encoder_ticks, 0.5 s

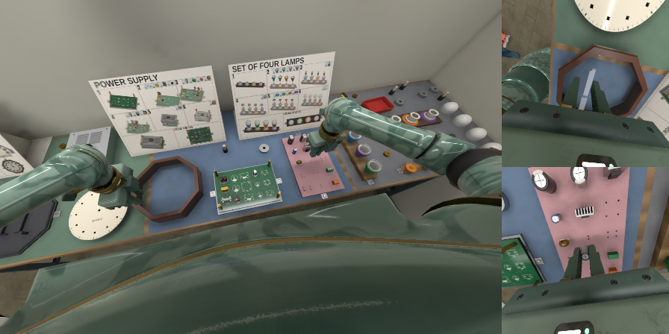R joints 30 56 -48 106 87 -100 66, 385 -329 75, 1 0 -100, 8 -100 0, 15. L joints 40 66 -63 122 90 -98 -6, 328 305 111, -1 1 -100, 100 1 -1, 23. Torso joints 423. Base. Camera 101 -13 628, 44 -9 -89, -21 -98 0
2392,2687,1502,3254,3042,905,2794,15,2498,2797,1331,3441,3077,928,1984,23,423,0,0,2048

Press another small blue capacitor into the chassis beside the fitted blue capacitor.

2433,2641,1460,3336,3075,803,2369,7,2497,2797,1331,3441,3076,929,1983,23,424,0,0,2048
